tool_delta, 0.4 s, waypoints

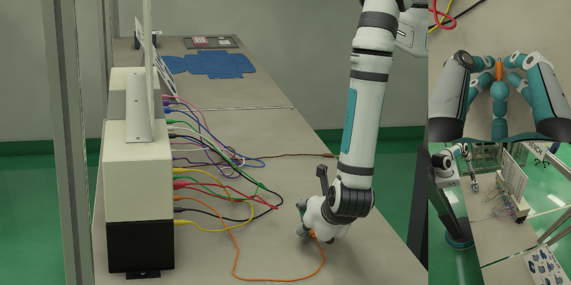R 227 689 1302, -13 65 75, 67 61 -41, 28, tips 0 -24 147, 23 -8 147, 12 17 147, 13 -17 93, -19 -6 147. Base. Camera 716, 0 35 94, 100 0 0

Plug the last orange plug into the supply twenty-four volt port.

R495509511500498499501i500500500m500500499r500500500l500500500 B500500500
